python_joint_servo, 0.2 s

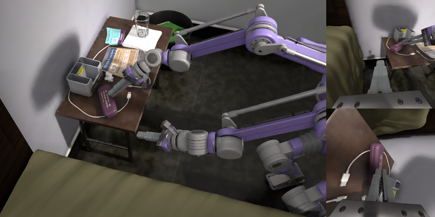R joints 29 59 112 47 38 38, 726 -514 65, 78 0 -62, 62 -3 78, 7. L joints -26 52 118 40 21 136, 678 -257 111, 64 -62 -45, -64 -76 13, 0. Torso joints 9. Camera 822 387 1194, -19 -55 -81, -95 32 1
right.servo_j([0.513, 1.030, 1.951, 0.827, 0.659, 0.665])
right.gripper.move(0.007)
left.servo_j([-0.454, 0.913, 2.064, 0.701, 0.375, 2.369])
left.gripper.move(0.000)
torso.move(0.009)

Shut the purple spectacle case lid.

right.servo_j([0.517, 0.994, 1.929, 0.751, 0.702, 0.723])
right.gripper.move(0.008)
